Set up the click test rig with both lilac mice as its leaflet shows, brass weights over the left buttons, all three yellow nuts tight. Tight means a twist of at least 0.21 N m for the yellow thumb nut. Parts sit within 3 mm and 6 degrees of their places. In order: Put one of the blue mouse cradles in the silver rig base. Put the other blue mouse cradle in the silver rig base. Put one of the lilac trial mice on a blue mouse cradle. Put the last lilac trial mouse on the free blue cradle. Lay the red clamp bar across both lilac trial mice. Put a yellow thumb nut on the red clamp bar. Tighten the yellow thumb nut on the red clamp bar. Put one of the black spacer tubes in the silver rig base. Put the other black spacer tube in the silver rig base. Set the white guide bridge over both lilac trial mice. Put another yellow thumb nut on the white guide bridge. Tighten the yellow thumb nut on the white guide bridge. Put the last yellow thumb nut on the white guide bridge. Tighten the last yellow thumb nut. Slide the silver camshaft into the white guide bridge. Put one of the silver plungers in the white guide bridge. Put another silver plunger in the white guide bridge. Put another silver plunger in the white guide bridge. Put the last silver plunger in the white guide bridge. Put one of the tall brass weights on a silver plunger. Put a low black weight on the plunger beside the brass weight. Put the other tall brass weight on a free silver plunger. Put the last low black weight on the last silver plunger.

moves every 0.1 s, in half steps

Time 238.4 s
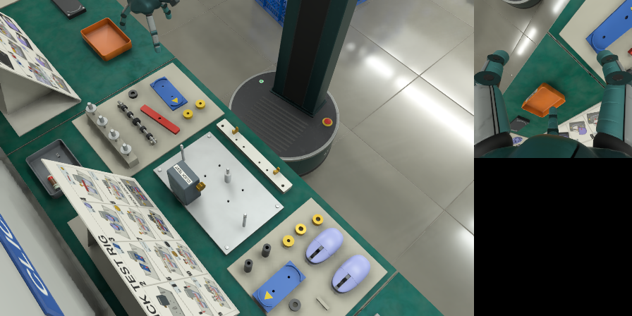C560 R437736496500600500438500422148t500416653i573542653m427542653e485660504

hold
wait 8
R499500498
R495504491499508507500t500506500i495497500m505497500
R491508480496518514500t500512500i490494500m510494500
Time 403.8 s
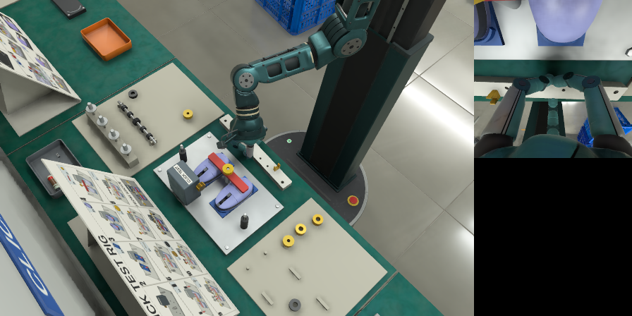C560 R512763405500600500481500598021t500494651i507504643m463521652e568685441

R500488500
R500480500
R500472500t500515490i500500501m527484490
R500464500t500509495i507504504m519489495
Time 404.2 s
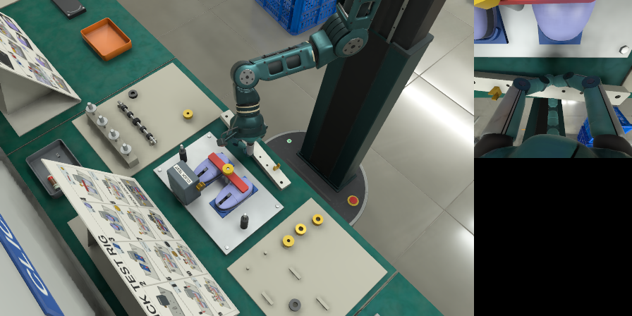C560 R512759405500600500481500598021t500494651i508504644m463521652e569685441

R500464500t500511494i505503503m521488494
R500470500t500513492i501501500m524486492
R500480500t500514491i495497497m527484490
Rt500516490i493496496m530483489
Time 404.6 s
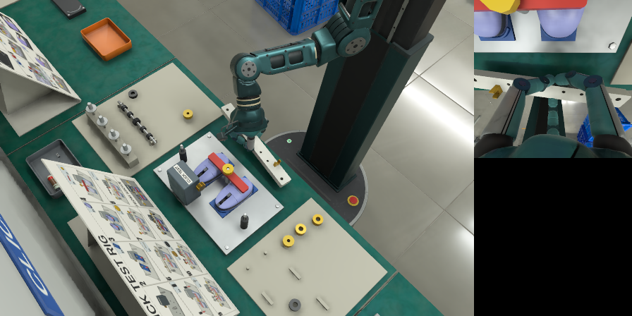C560 R512753405500600500481500598023t500495650i510506645m462522653e571685442

Rt500517490i494496497m531482488
hold
hold
R499516498499502498500
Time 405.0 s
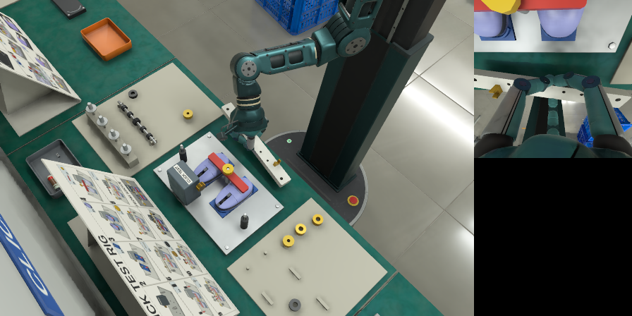C560 R512753405500600500481500598021t500496650i508505644m462522653e571685442

R499534498
R500534500
R501528502
R500520500
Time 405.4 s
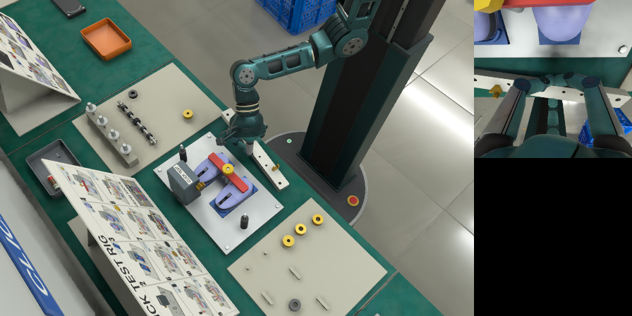C560 R511760405501600500482500598021t500496650i508505644m462522653e569685441

R500514500
R500508500
R500504500
hold
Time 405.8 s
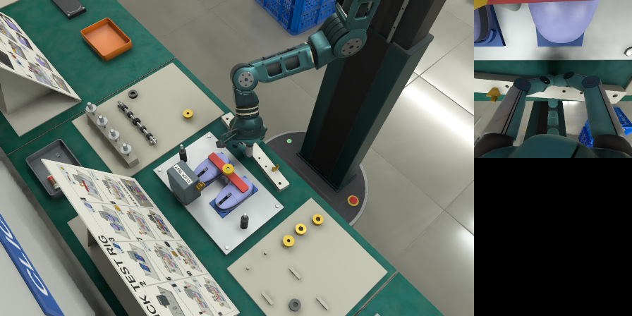C560 R511763405501600500482500598021t500496650i508505644m462522653e568685441

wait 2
R500500500t500512492i499499499m529483490
Rt500493499i510506504m519489495
Rt500471502i523513507m506496499
Rt500467502i526515507m501499499
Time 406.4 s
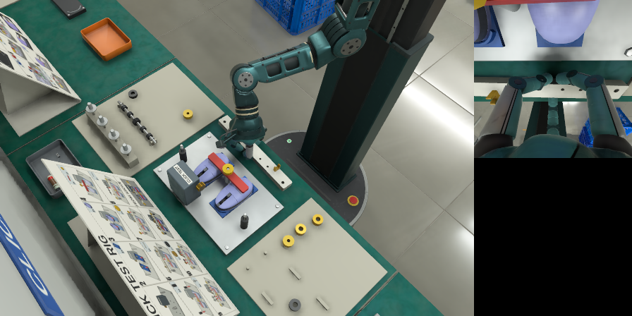C560 R511763405501600500482500598034t500484651i517510648m466520652e568685441

Rt500471501i520511504m498501500
Rt500487500
Rt500496500i504502500
Ri501500500
